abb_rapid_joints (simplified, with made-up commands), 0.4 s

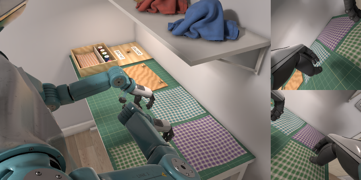R joints 56 3 -87 81 13 -87 104, 474 31 907, 7 8 -99, 93 -36 4, 20, tips 15 29 124, 21 65 126, 4 65 125. L joints 26 21 -23 89 22 -62 -1, 543 218 908, 7 9 -99, -93 35 -4, 20, tips 15 -29 124, 21 -64 125, 4 -64 126. Torso joints 420. Base. Camera 73 -413 1587, 45 67 -59, 81 -58 -4
T_ROB_R: MoveAbsJ [55.7,3.0,-87.4,80.8,13.3,-87.3,104.5], v10, fine, tool0;
T_ROB_R: g_MoveTo 20.2;
T_ROB_R: Set_thumb [15.3,29.4,124.1];
T_ROB_R: Set_index [21.1,64.6,125.7];
T_ROB_R: Set_middle [3.6,64.6,125.3];
T_ROB_L: MoveAbsJ [25.6,21.2,-22.7,88.6,22.0,-62.5,-0.9], v10, fine, tool0;
T_ROB_L: g_MoveTo 20.1;
T_ROB_L: Set_thumb [14.8,-29.1,123.9];
T_ROB_L: Set_index [20.9,-64.0,125.4];
T_ROB_L: Set_middle [4.3,-64.4,125.5];
Set_torso [420.4];
Set_base [0.0,0.0,0.0];

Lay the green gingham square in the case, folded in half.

T_ROB_R: MoveAbsJ [55.7,2.8,-87.4,80.6,13.4,-87.3,104.4], v40, fine, tool0;
T_ROB_R: g_MoveTo 20.1;
T_ROB_R: Set_thumb [15.3,29.1,124.5];
T_ROB_R: Set_index [21.1,65.4,125.6];
T_ROB_R: Set_middle [3.9,65.0,125.0];
T_ROB_L: MoveAbsJ [25.6,21.3,-22.7,88.5,22.2,-62.4,-0.9], v40, fine, tool0;
T_ROB_L: g_MoveTo 20.2;
T_ROB_L: Set_thumb [14.7,-28.9,123.9];
T_ROB_L: Set_index [20.8,-64.0,125.4];
T_ROB_L: Set_middle [4.4,-64.5,125.5];
Set_base [-3.2,-13.2,-0.2];
